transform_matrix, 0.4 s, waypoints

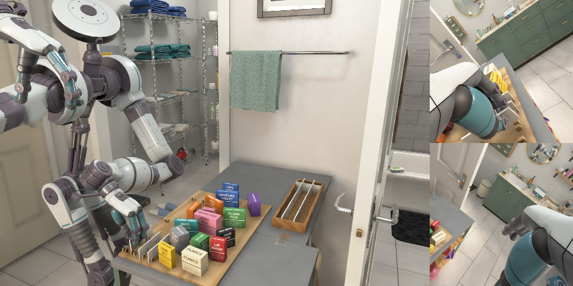R 405 -563 1390, 0 0 -100, 100 0 0, 119, tips 21 -14 152, 30 130 154, 6 130 155. L 403 -307 884, 24 -4 -97, -96 15 -24, 0, tips 21 -49 153, 34 -69 154, 9 -68 154. Base. Camera 951 -1081 1490, -31 90 -29, 95 32 -1
right matrix: -0.001 1.000 -0.001 0.405 1.000 0.001 0.003 -0.563 0.003 -0.001 -1.000 1.390; gripper: 0.119; thumb: 0.021 -0.014 0.152; index: 0.030 0.130 0.154; middle: 0.006 0.130 0.155
left matrix: -0.151 -0.960 0.237 0.403 -0.988 0.145 -0.045 -0.307 0.009 -0.241 -0.971 0.884; gripper: 0.000; thumb: 0.021 -0.049 0.153; index: 0.034 -0.069 0.154; middle: 0.009 -0.068 0.154
base: 0.000 0.000 0.000

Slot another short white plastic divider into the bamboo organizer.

left matrix: -0.231 -0.952 0.200 0.436 -0.973 0.225 -0.052 -0.280 0.005 -0.207 -0.978 0.948; thumb: 0.022 -0.060 0.149; index: 0.033 -0.065 0.153; middle: 0.008 -0.063 0.152
